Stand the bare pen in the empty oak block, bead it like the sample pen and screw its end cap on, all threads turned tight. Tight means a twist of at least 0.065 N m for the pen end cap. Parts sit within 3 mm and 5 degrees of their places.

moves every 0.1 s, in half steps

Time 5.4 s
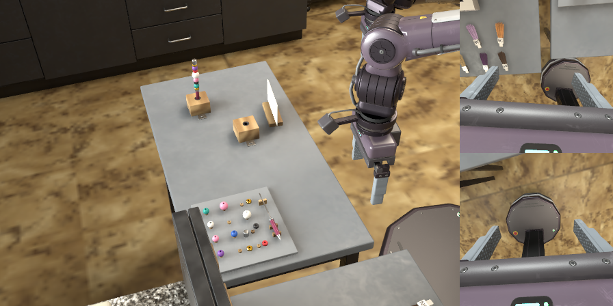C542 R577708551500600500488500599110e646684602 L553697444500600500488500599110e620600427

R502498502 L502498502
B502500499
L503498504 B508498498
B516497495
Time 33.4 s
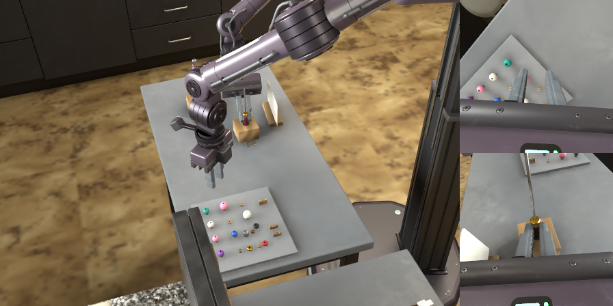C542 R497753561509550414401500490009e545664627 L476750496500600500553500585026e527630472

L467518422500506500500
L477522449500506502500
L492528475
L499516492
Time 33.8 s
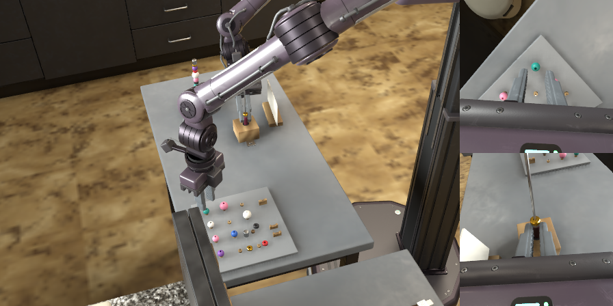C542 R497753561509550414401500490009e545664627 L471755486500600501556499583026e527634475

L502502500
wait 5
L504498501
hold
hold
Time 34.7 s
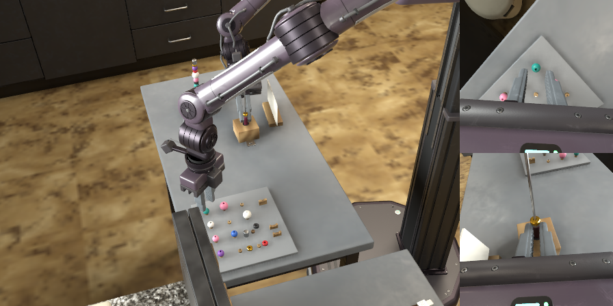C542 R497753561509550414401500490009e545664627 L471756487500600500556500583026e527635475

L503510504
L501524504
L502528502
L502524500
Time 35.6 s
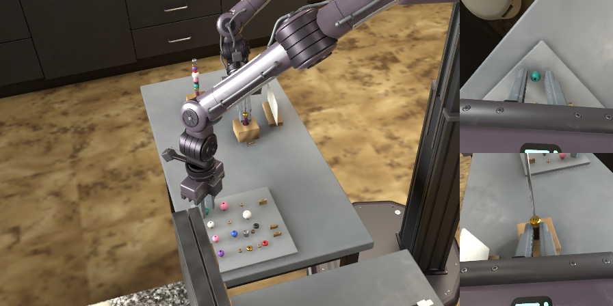C542 R497753561509550414401500490009e545664627 L471762487500600500556500583026e528642482

hold
hold
hold
hold
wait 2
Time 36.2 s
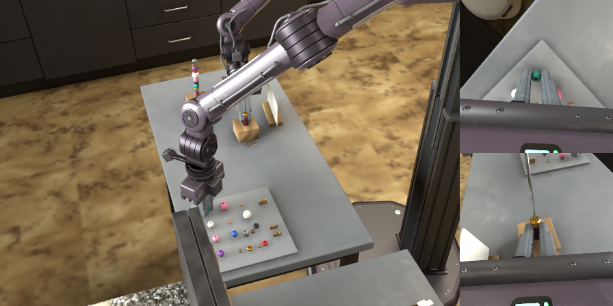C542 R497753561509550414401500490009e545664627 L471762487500600500556500583014e528642482

L504476501
L507454507
L515440532500498500500
L526438563500496500500
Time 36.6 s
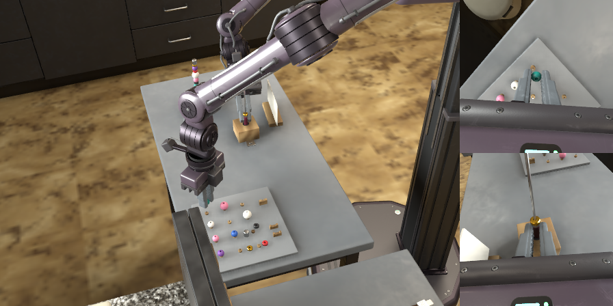C542 R497753561509550414401500490009e545664627 L472754490500600500555500583014e527634474

L532438582500494500500
L535442590500494498500
L535446592500494498500
L533446592500494500500
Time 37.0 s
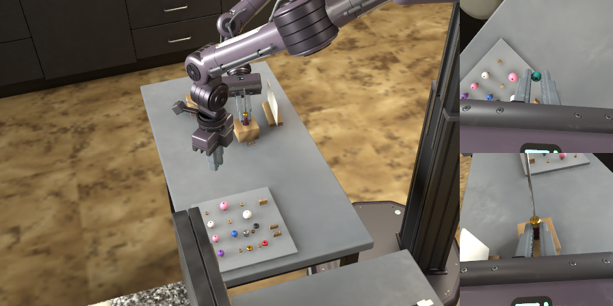C542 R497753561509550414401500490009e545664627 L479741509500600500551500586014e526627471

L535446590500494500500
L535446590500494500500
L535446590500494500500
L535446590500494498500
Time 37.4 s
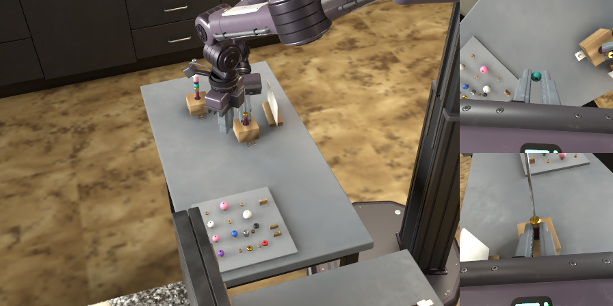C542 R497753561509550414401500490009e545664627 L486729529499600500547500588014e524624476

L533448590500494498500e482484552
L533452592500494500500e483484557
L535462592500494500500e488496561
L535472588500494500500e490502564
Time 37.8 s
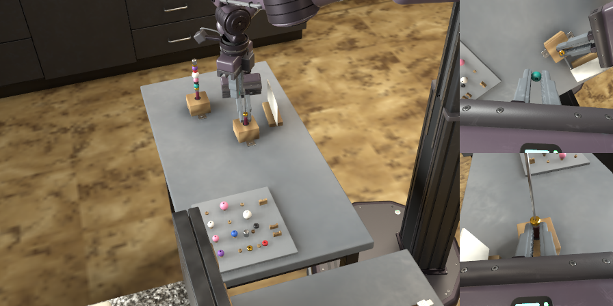C542 R497753561509550414401500490009e544663627 L493719550500600500543500590014e520622487

L527486568500496500500e495502554
L518492546
L512496522
hold
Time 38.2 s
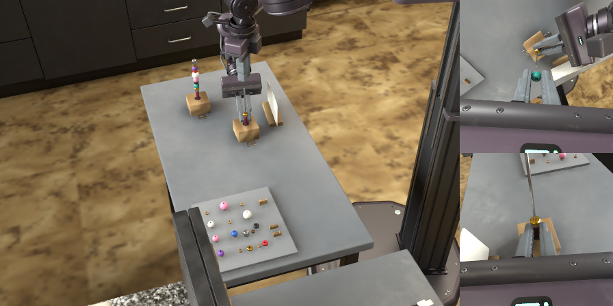C542 R497753561509549414401500490009e545664627 L497717561500600499541501591014e520622496

L502500498502498500500
hold
L502500498
L502512498
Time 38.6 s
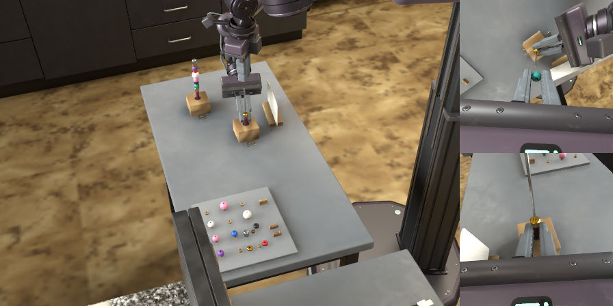C542 R497753561509550414401500490009e545664627 L497717561500600500540500591014e520622496

L502526498
L504528497
L504524497
L502518500
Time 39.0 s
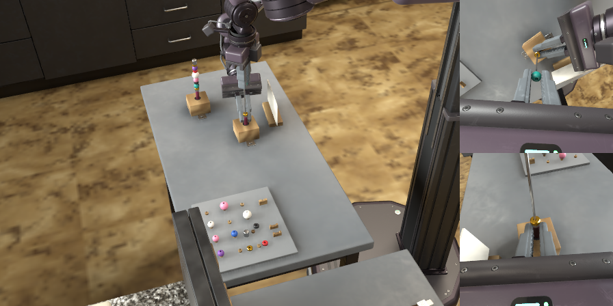C542 R497753561509550414401500490009e545664627 L497723561500600500540500591014e520625497

L504512499
L504506499
hold
hold
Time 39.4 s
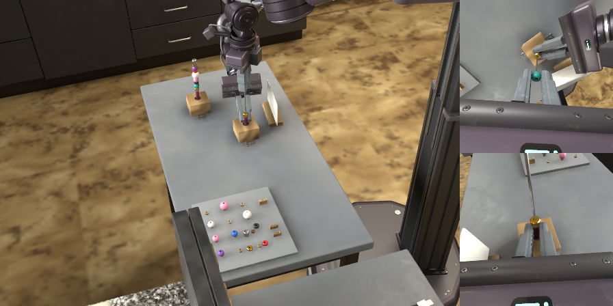C542 R497753561509550414401499490009e545664627 L497725561500600500540500591014e520627497

hold
hold
L502514500
L502530500
L502542500
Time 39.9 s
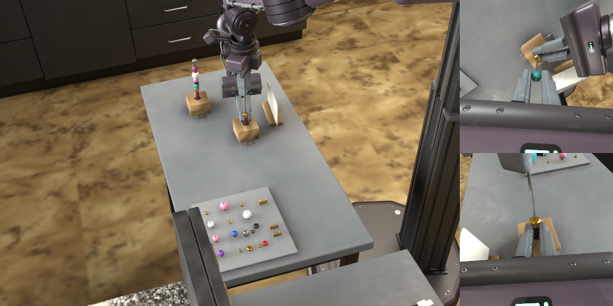C542 R497753561509550414401500490009e545664627 L497730561500600500541500591014e521628498

L502548500
L502550502
L502550502
L502542502e508518525
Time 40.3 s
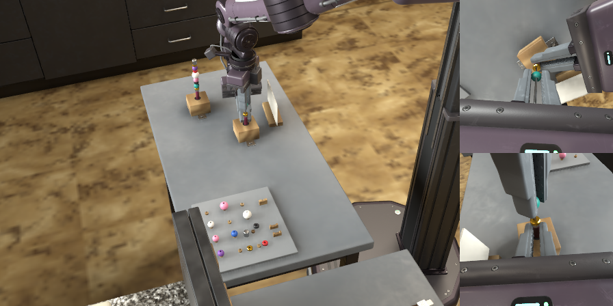C542 R497753561509550414401500490009e545664627 L497742562500600500540500591014e523635502

L502532502500500502511
L502516500
hold
hold
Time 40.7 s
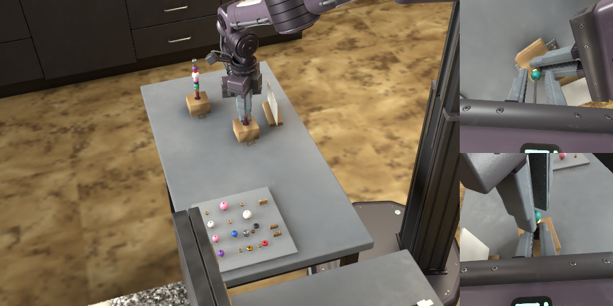C542 R497753561509550414401500490009e544663627 L497745562500600500541500591025e524636504

hold
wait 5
L502500498
L501500496
hold
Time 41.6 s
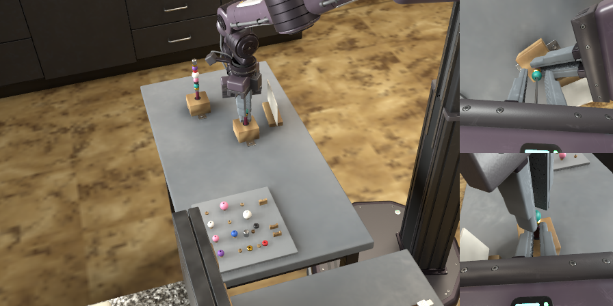C542 R497753561509550414401500490009e544663627 L497745561500600500540500591025e524636504

hold
hold
L519490493
L535484480500502500500
L534482458500510500500
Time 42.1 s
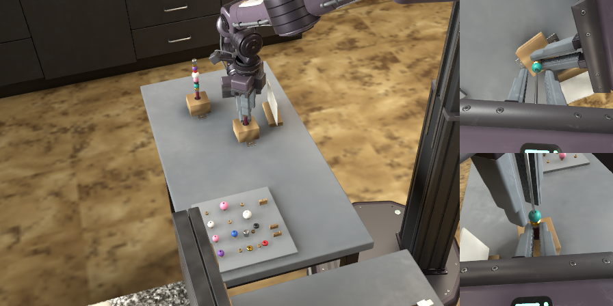C542 R497753561509549414401500490009e544663627 L500743560500600500541500591025e523636500

L526484437500520500500
L513490421500528500500
L502494415500534498500e500472437
L498500413500534498500e503470443
